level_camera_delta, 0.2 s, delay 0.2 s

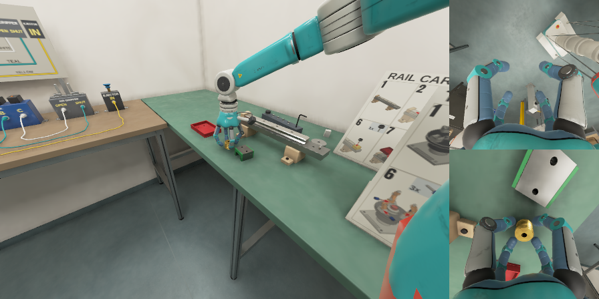R 16 294 502, 1 100 0, -98 2 -22, 41, tips 0 -27 123, 27 0 123, 0 27 123, -27 0 123. L -451 -81 -27, 0 100 0, 79 0 61, 66, tips 0 40 123, 39 0 123, 0 -39 123, -39 0 123. Base. Head -38 33. Camera 318, 0 55 84, 100 0 0

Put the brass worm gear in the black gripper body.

R499501501500500500484t500509500i492500500m500492500r508500500 L500500500500500500501t500500500i500500500m500500500r500500500 B500500500 E501500
